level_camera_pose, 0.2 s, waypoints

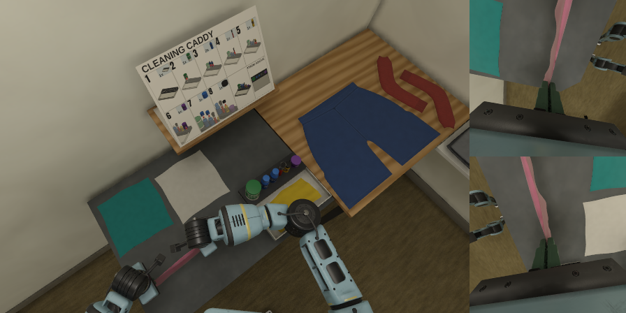R -103 1024 121, 0 100 2, -60 -1 80, 2. L -275 1024 -12, 0 100 -1, 60 -1 -80, 2. Base. Camera 1210, 0 92 40, 100 0 0
R474756280500600502440499580002 L431756247500600499560499420002 B500500500

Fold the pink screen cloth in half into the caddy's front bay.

R480756284500600502440499580000 L437756251500600499560499420000
